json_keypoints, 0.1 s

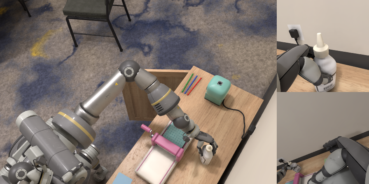R 510 42 1195, 30 82 -48, 90 -41 -15, 81, tips 13 -10 103, 18 89 104, 3 90 105, -11 90 102, -24 88 86. L 778 449 884, 43 -42 -80, -77 -64 -8, 35, tips 13 -15 104, 17 -63 105, 3 -62 105, -11 -60 102, -23 -59 92. Camera 831 8 2086, -36 38 -85, 81 58 -8
{"right": {"points": [474.8, -56.9, 1252.6, 465.2, 62.6, 1202.0, 555.7, 21.3, 1187.2], "thumb": [12.5, -10.3, 103.3], "index": [17.8, 89.0, 104.3], "middle": [3.3, 89.6, 105.3], "ring": [-10.6, 89.9, 102.2], "little": [-23.6, 87.9, 85.7]}, "left": {"points": [726.4, 499.2, 980.3, 756.8, 431.7, 881.9, 798.9, 466.9, 886.2], "thumb": [13.2, -14.8, 104.3], "index": [17.3, -62.6, 105.3], "middle": [3.1, -62.3, 105.2], "ring": [-10.6, -60.4, 102.0], "little": [-22.8, -59.2, 91.9]}}

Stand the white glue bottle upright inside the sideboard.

{"right": {"points": [474.8, -57.1, 1252.5, 465.1, 62.4, 1202.0, 555.7, 21.1, 1187.1]}, "left": {"points": [726.6, 500.1, 989.3, 762.6, 437.3, 891.5, 793.5, 463.1, 894.6], "thumb": [14.2, -35.4, 99.3], "index": [16.9, -50.9, 103.1], "middle": [3.4, -56.9, 103.8], "ring": [-10.4, -57.8, 101.1], "little": [-22.8, -58.9, 91.9]}}
